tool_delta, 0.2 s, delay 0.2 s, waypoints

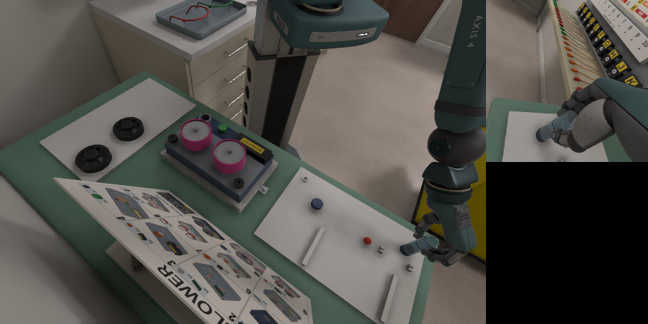R 428 487 148, 0 100 0, 29 0 -96, 18, tips 16 30 124, 24 64 125, 7 63 125. Base. Camera 563, 5 81 58, 100 -6 0

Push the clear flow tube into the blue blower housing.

R500500500501500501485t501513496i499493498m499493497 B500500500
